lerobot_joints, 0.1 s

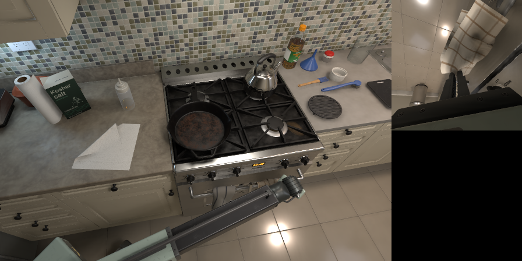R joints 31 371 11 -62 -21, 942 -479 800, 49 -10 -87, 20 98 0, 6. Torso joints 522. Camera 325 -352 1857, 48 35 -80, 58 -82 -1
{"j1.pos": 30.6, "j2.pos": 371.3, "j3.pos": 10.6, "j4.pos": -61.9, "j5.pos": -21.4, "grip.pos": 6, "t1.pos": 522.3}

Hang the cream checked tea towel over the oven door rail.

{"j1.pos": 30.7, "j2.pos": 367.6, "j3.pos": 11.1, "j4.pos": -61.0, "j5.pos": -21.7, "grip.pos": 6, "t1.pos": 494.8}
